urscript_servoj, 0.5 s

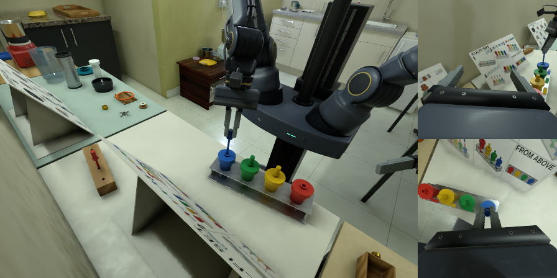R joints -16 29 14 110 -39 37 21, 457 -25 990, 29 18 -94, 55 -83 1, 12. L joints 51 16 -2 120 83 76 8, 435 340 1078, 82 -57 -7, -56 -75 -35, 110. Torso joints 532. Base. Camera 830 218 1329, -58 -50 -64, -68 73 5
servoj([-0.2768, 0.5117, 0.2387, 1.9117, -0.6763, 0.6399, 0.3657]) # right
rq_move(228) # right
servoj([0.8819, 0.2795, -0.0308, 2.0859, 1.4549, 1.3212, 0.1446]) # left
rq_move(0) # left
set_torso([0.532])
set_base([0.000, 0.000, 0.0000])

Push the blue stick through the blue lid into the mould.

servoj([-0.3194, 0.6215, 0.1270, 1.9651, -0.7983, 0.4679, 0.4787]) # right
rq_move(254) # right
